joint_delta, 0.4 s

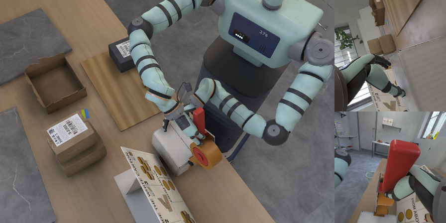R joints 82 36 -57 79 129 -62 20, 518 63 293, -41 42 -81, 58 81 13, 15, tips 5 26 103, 18 50 106, 3 57 106. L joints 69 20 -86 106 28 -105 64, 476 -40 115, 72 40 -56, -51 86 -5, 74, tips 13 4 104, 18 -83 105, 4 -83 106. Torso joints 238. Base. Camera 998 183 1282, -42 -23 -88, -60 80 8

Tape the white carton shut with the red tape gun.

R408522598507612414316485t518531485i498477489m501481492 L501501497494499508499485t506496501i502504501m500501500 B500500500
